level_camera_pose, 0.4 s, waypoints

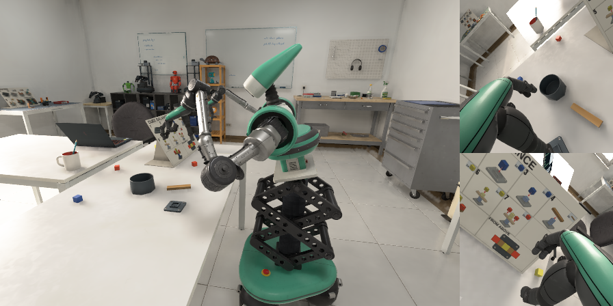R -159 281 1541, 0 100 0, -99 0 14, 56, tips 15 13 124, 24 84 126, 6 84 125, -9 40 66, -21 39 59. L -207 236 899, 0 100 0, 97 0 -24, 96, tips 15 12 123, 23 -106 124, 6 -106 125, -10 -40 67, -21 -39 60. Base. Camera 497, 0 32 95, 100 0 0
R460570635500600500401500514056t500500500i500500500m500500500r500500500l500500500 L448559475500600500597500476096t500500500i500500500m500500500r500500500l500500500 B500500500

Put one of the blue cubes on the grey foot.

R448585668500600501400500506060t500497500i500501500m501500500r499500500 Ll499500501
